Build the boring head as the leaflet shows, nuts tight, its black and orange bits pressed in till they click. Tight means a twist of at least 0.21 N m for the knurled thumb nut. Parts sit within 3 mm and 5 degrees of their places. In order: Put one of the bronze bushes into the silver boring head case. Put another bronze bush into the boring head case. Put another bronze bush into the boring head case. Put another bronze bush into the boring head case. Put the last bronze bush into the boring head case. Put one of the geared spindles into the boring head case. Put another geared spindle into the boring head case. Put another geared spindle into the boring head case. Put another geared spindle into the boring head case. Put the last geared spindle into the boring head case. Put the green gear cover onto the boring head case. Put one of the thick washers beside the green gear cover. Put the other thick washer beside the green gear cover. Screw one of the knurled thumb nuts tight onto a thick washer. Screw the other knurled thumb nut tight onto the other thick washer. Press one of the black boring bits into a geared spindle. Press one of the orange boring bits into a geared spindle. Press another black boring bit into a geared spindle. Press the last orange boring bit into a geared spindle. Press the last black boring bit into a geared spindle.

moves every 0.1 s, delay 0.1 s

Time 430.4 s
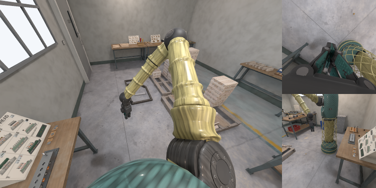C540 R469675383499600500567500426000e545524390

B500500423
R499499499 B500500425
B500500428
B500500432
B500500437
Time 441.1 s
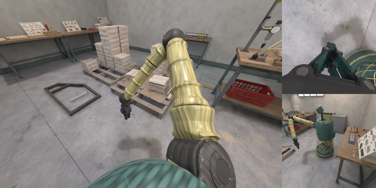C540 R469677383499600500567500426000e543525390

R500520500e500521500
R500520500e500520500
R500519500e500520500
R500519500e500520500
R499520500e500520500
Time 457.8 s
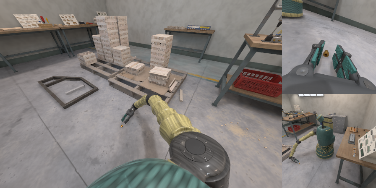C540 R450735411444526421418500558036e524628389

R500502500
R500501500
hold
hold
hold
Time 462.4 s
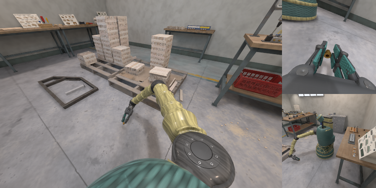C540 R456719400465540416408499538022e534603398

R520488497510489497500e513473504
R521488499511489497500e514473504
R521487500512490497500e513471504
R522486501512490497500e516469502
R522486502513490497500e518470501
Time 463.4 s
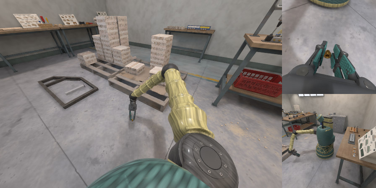C540 R478706400498577436400500503022e551572400

R515484504515491500500e517474496
R513483504515491500500e516474495
R511483504515491501500e516474494
R510483504514491502500e517474493
R508482503514491502500e515476493
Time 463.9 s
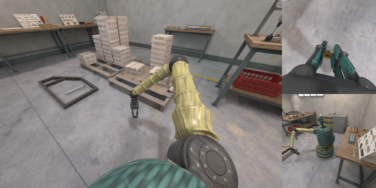C540 R486698403505592461401500486022e561558398

R506482502514491502500e514477493
R504482501514491503500e514477492
R502481500513491504500e514479492
R501480498512491504500e513481492
R499479497512491503500e512482492
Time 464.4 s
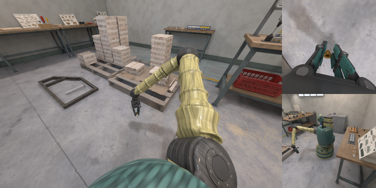C540 R489688404504599486405499470022e570546394

R497479495511490504500e511483492
R495480494510490504500e511484492
R494479492509490504500
R494480491508491504500
R493480490507491504500
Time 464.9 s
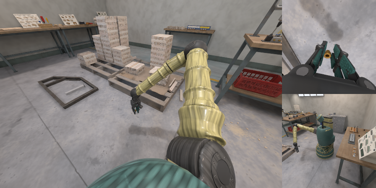C540 R487677401496600506412500453022e576537389

R492482489507491504500
R492483488506492504500e504488494
R493484488504493503500e503488495
R493486489503493502500e502491496
R495489491503494502500e502492496
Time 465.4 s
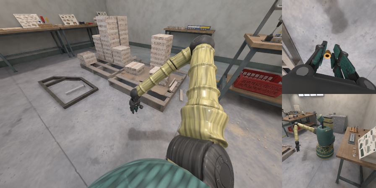C540 R483667395487598516420500440022e580531386

R496491492502496502500e502493496
R496492494502497502500e501495497
R497495495501498501500
R498497498
R499499499500499500500
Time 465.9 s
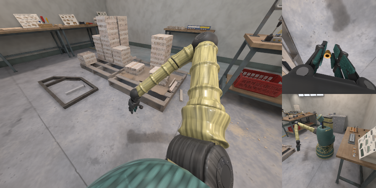C540 R481663392483597519425500434022e581528384

hold
R500499500
hold
hold
R500498500
R500494500e501495500
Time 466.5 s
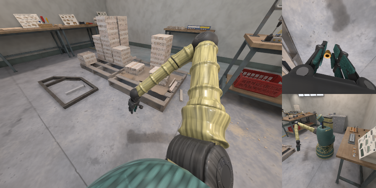C540 R481663391483597519426500433022e581527384

R500490500e500491500
R500487500e499487501
R500485499e500485501
R500482499e500482500
R500479500e500480499
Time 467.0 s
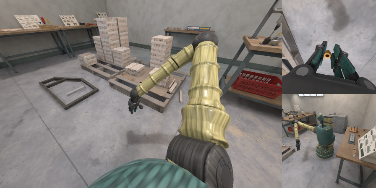C540 R481663391483597519426500433022e581529384

R500476500e501477498
R500475500e501477498
R499477500e501479499
R500479500e500480500
R500479499e500479500
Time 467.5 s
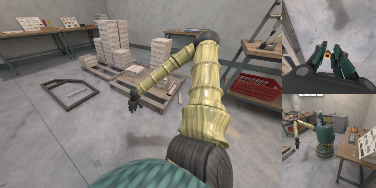C540 R481661391483597519426500433022e581527383

R500479499e500479500
R500480500e500480501
R500478500e500479500
R499479500e500479500
R499480500e500481500
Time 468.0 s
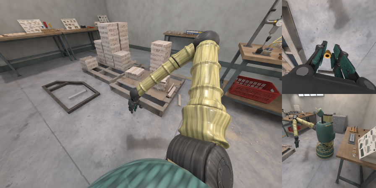C540 R481661391483597519426500433022e582527383

R500481500e500481500
R500480500e500480500
R500480499e500480500
R500480499e500481500
R500480500e500481500
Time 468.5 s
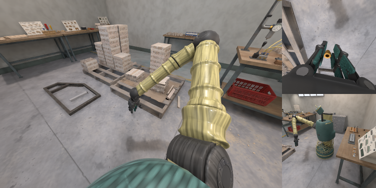C540 R481661391483597519426500433022e581527383

R500480500e500480500
R500480500e500480500
R500479500e500480500
R499479500e500480500
R499480499e500480500
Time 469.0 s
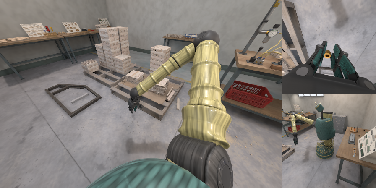C540 R481661391483597519426500433022e582527383

R500480499e500480500
R500480500e500480500
R500480500e500480500
R500480500e500481500
R500480499e500480500
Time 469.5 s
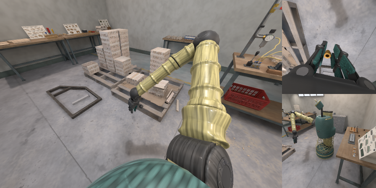C540 R481661391483597519426500433022e581527383

R500480499e500481500
R500479500e501480500
R500478500e500479500
R499478500e500478500
R499480499e499480500
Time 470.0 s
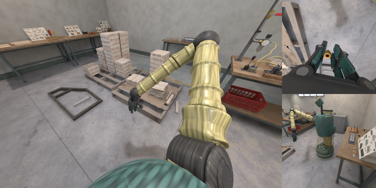C540 R481661391483597519426500433022e582528383

R500480499e500481500
R500480500e500480500
R500479500e500480500
R500479500e500480500
R500479500e500480500
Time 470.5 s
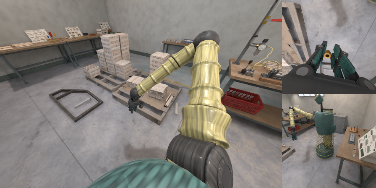C540 R481661391483597519426500433022e582527383

R499480499e499480500
R499481499e499481500
R500481500e500482500
R500481500e500481500
R500483499e500482501
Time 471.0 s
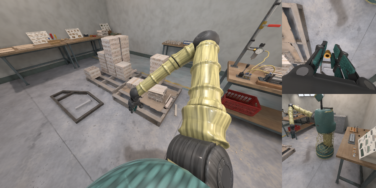C540 R481661391483597519426500433022e581527383

R500485499e499484502
R500488500e499487502
R499492500e499492501
R499496500e500496500
R500498500e501499500
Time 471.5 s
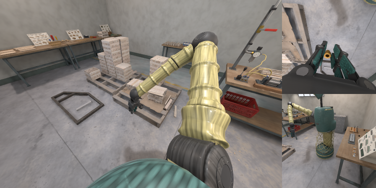C540 R481663391483597519426500433022e581528384

Re501499500
hold
hold
R500498499
R500494499e501495499
R500488500e500489500
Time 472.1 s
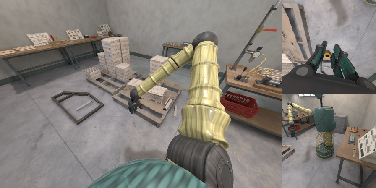C540 R481663391483597519426500433022e581528384

R499483500e499483500
R499479499e500480499
R500476499e502478498
R500474500e502476498
R500476500e501478499
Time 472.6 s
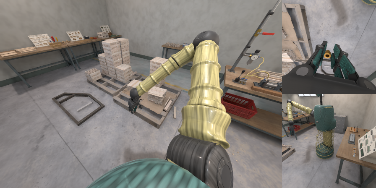C540 R481661391483597519426500433022e581528384

R499479499e500479500
R499481499e499481501
R500480500e500480500
R500480500e501480500
R500479499e501479500
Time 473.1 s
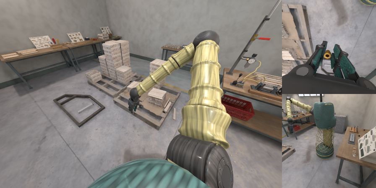C540 R481661391483597519426500433022e581527383

R500478499e500479500
R499477500e500478500
R499478500e500478500
R500480499e499480500
R500481499e500481500
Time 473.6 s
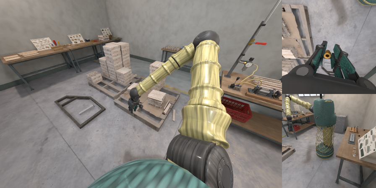C540 R481661391483597519426500433022e581527383

R500481500e500481500
R500480500e500480500
R499478499e500479500
R499478499e500479500
R500480499e500480500
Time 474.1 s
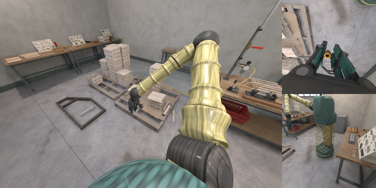C540 R481661391483597519426500433022e581527383

R500484500e499483502
R500489500e498487503
Re499493502
hold
hold
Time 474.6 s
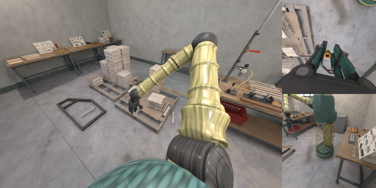C540 R481664391483597519426500433022e581528384

hold
R499498499
hold
B495500500
B483500500
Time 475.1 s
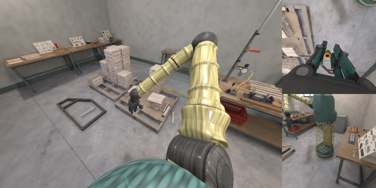C540 R481663391483597519426500433022e581528384

B469500500
R502496496501500501500 B458500500
B448500500
R500499499 B441500500
B438500499
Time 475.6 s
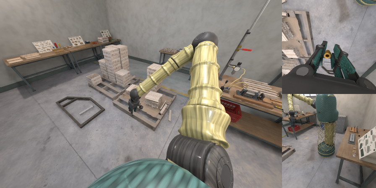C540 R481663391483597519426500433022e579528386

B439500499
B443500499
B450500500
B461500500
B474500499
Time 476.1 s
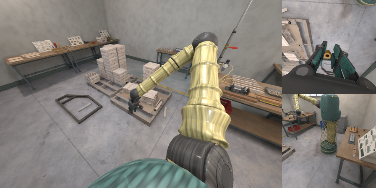C540 R481663392482596519426500433022e579528386

B487500499
B496500503
B500500508
B501500514
B501500520
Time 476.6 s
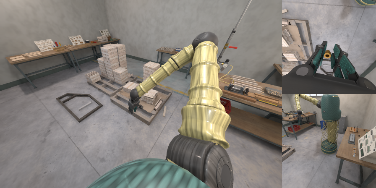C540 R481663391482597519426500433022e582528383

R499499499 B501500527
B501500533
B500500538
R499499499 B500500544
B500500550
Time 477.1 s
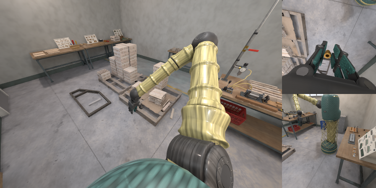C540 R481663391483597519426500433022e583528383

B500500555
R498500500 B500500559
B500500563
B500500568
B500500572
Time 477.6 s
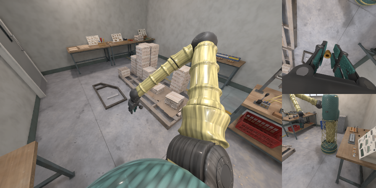C540 R480663391483597519426500433022e584528382

R499499499 B500500575
B500500578
B500500580
B500500582
R499499499 B500500584
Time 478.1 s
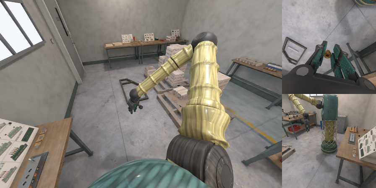C540 R480663391483597519426500433022e585528382

B500500586
B500500587
B500500587
B500500586
B500500586
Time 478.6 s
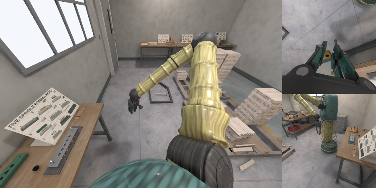C540 R480663391483597519426500433022e585527382

B500500585
B500500583
B500500581
B500500579
B500500576
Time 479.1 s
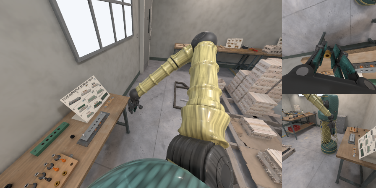C540 R480663391483597519426500433022e585527382

B500500573
B500500569
B500500565
R501499499 B500500561
B500500556
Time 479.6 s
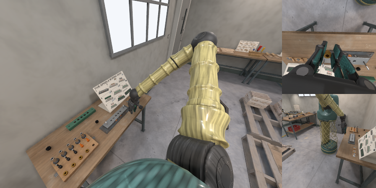C540 R480663391483597519426500433022e584527383

B500500551
B500500546
B500500541
B500500535
R501499500 B500500528
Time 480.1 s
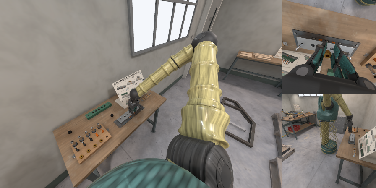C540 R480663391483597519426500433022e583527383

B500500522
B500500517
R501500499 B500500511
hold
hold
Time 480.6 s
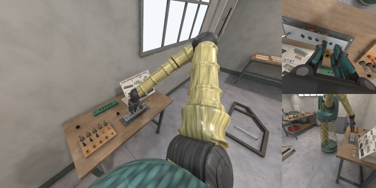C540 R481663391483597519426500433022e581528384

hold
R498506499499500499500
R496513499498499498500
R494520500497499497500
R494523500496499497500
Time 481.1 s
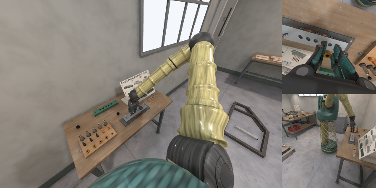C540 R480667391484597517426500432022e578528386

R496521499497499498500
R498515499499499499500
R499508500
R499503500
R499501499
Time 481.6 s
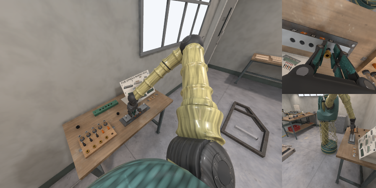C540 R478676391487598514427500432022e568531389

R499501499
hold
hold
hold
R500501499
R500503498
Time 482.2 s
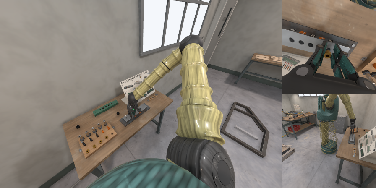C540 R478676391487598514427500432022e567532390

R500506499
R500508499
R500509499
R500509500e500509503
R500506499
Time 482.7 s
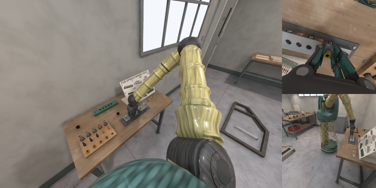C540 R478680391487598514427500432022e566534391

hold
hold
R500500499500500500511
hold
hold
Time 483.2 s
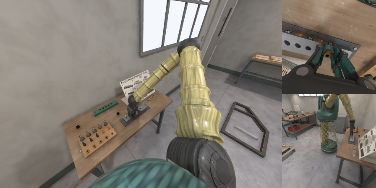C540 R478681391487598514427500432027e566535391

hold
R499498500
R499491500
R499480500
R498466498
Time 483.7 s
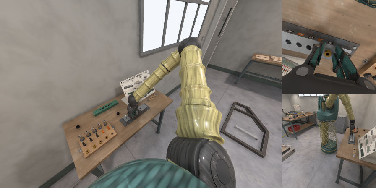C540 R478678391487598514427500432034e567534391

R496456495500498500500e513473486
R489460488499492499500e504474488
R481472480498484498500e488479494
R473487473498474497500e471484500
R470499468498467496500e459490504
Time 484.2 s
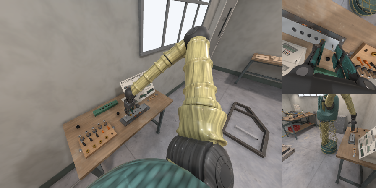C540 R472661385486599510440500420033e569522386

R467506464498465496500e450495506
R465509462498465496500e445499506
R464510461499464496500e442501505
R464511461499464496503e441503503
R463510461500464497500e440504500
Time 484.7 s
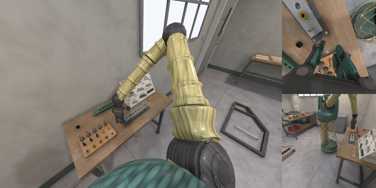C540 R454664365492600501501501400033e541519388

R464511462500465497500e440506497
R467512464501465497500e441507494
R470515467502466497503e444511493
R475521474501474498500
R481526480501483499500
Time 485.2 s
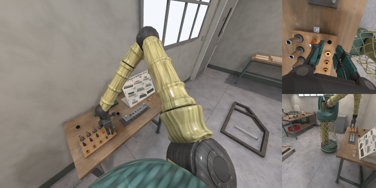C540 R437672346499600500561500420036e509522385

R490526488500492500500
R496523495e485516502
R500515499e494513503
R500507500e498508502
R500503500
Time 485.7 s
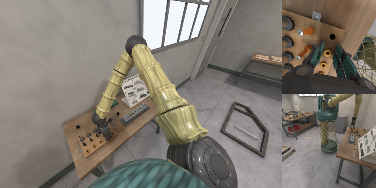C540 R433683341500600500569500427037e495531384

hold
hold
hold
R499500501
R499500501501500500463
hold
